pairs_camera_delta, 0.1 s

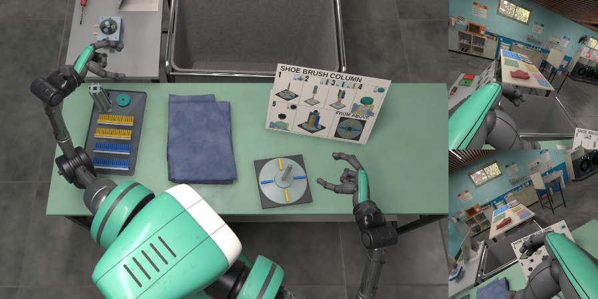R 286 53 1079, -71 -35 62, 59 -77 24, 69, tips 15 4 124, 24 87 126, 6 90 125, -10 40 66, -21 39 60. L -299 -251 1134, 81 0 58, 15 97 -20, 73, tips 15 -3 124, 24 -91 126, 6 -91 125, -10 -40 66, -21 -39 59. Base. Camera 1531, 1 -36 -93

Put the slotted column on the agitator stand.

R: position x=+6 y=+17 z=+52 rotation rx=-2.0 ry=+2.0 rz=-1.9 grip=-15 thumb thumb_x=+0 thumb_y=+6 thumb_z=+0 index index_x=+0 index_y=-4 index_z=+0 middle middle_x=+0 middle_y=-10 middle_z=+0 ring ring_x=-1 ring_y=+0 ring_z=+0 little little_x=+1 little_y=-1 little_z=+0 | L: position x=-27 y=+7 z=+51 rotation rx=-4.9 ry=-8.0 rz=-8.2 grip=-9 thumb thumb_x=+0 thumb_y=-8 thumb_z=+1 index index_x=+0 index_y=+5 index_z=+0 middle middle_x=+0 middle_y=+4 middle_z=+0 ring ring_x=+0 ring_y=-1 ring_z=-1 little little_x=+0 little_y=+1 little_z=+1 | base forward=+0 left=+0 turn_left=+0.0
